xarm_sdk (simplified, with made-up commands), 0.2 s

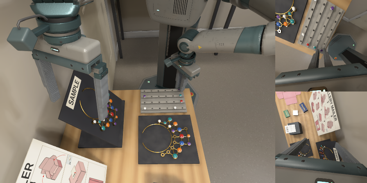R 809 -30 352, 25 0 -97, 0 -100 0, 128. L 401 150 33, 0 1 -100, -55 -84 -1, 17. Base. Camera 961 211 697, -55 -28 -79, -40 91 -5
right.set_servo_cartesian([808.6, -30.4, 351.6, 179.9, -14.2, 0.1])
right.set_gripper_position(850)
left.set_servo_cartesian([400.8, 149.6, 32.9, -179.6, 0.2, -33.2])
left.set_gripper_position(115)
base.move(0.0, 0.0, 0.0)

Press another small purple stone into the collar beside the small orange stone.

right.set_servo_cartesian([808.5, -30.6, 351.8, 179.9, -14.2, 0.1])
left.set_servo_cartesian([399.9, 149.5, 32.5, -179.8, 0.4, -33.2])
base.move(-0.1, -0.2, 0.0)
